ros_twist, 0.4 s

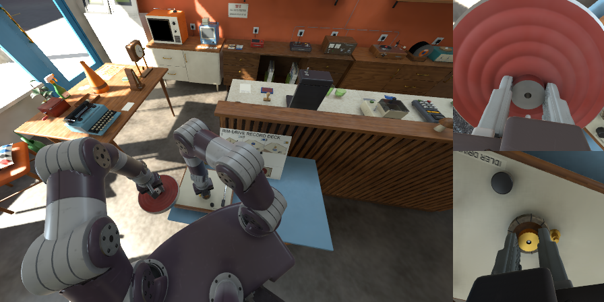R 327 -85 97, -1 -1 -100, 16 99 -1, 24. L 419 125 192, 0 0 -100, 0 -100 0, 38. Base. Camera 7 -36 922, 51 -29 -81, -49 -87 0

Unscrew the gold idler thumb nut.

right_twist: {linear: {x: 0.000, y: 0.000, z: 0.000}, angular: {x: 0.00, y: -0.01, z: 0.00}}
right_gripper: {position: 0.039}
left_twist: {linear: {x: -0.001, y: 0.000, z: 0.000}, angular: {x: 0.00, y: 0.00, z: 0.00}}
left_gripper: {position: 0.027}
cmd_vel: {linear: {x: 0.000, y: 0.000}, angular: {z: 0.000}}
